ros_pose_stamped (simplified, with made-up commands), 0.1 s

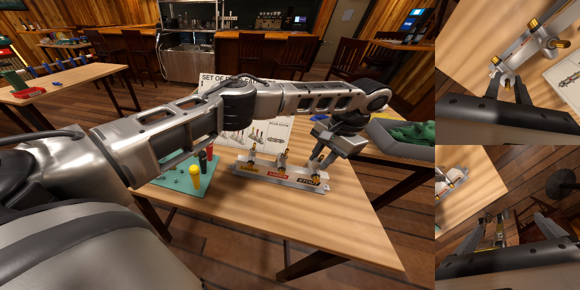R 376 -282 310, 0 0 -100, 0 -100 0, 110. L 535 -43 118, 0 0 -100, 60 80 0, 29. Base. Head 34 42. Camera 108 47 457, 61 42 -67, 57 -82 0
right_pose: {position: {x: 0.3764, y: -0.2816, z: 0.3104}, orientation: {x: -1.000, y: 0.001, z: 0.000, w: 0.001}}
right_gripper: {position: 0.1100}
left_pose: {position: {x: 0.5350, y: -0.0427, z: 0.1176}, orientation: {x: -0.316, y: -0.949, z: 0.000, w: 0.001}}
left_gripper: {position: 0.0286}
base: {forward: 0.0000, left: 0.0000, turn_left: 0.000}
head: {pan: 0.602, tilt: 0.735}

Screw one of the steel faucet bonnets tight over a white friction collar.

right_pose: {position: {x: 0.3768, y: -0.2814, z: 0.3106}, orientation: {x: -1.000, y: 0.000, z: 0.000, w: 0.000}}
left_pose: {position: {x: 0.5350, y: -0.0427, z: 0.1166}, orientation: {x: -0.322, y: -0.947, z: 0.001, w: 0.001}}
left_gripper: {position: 0.0000}
base: {forward: -0.0001, left: -0.0001, turn_left: 0.000}
head: {pan: 0.600, tilt: 0.733}
